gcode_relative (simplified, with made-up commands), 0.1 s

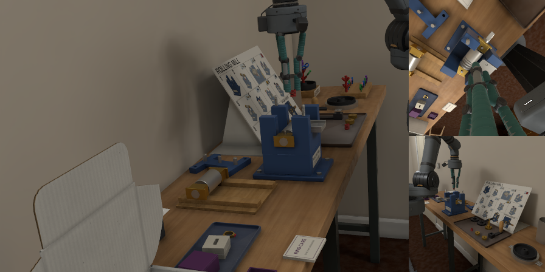R 438 87 226, 0 3 -100, -16 -99 -3, 19. Base. Camera 82 1393 511, 41 -87 -28, -91 -39 -12

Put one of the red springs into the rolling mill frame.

G91 G1 X1.6 Y6.9 Z-17.2 A0.1 B0.1 C-0.7 S16.2
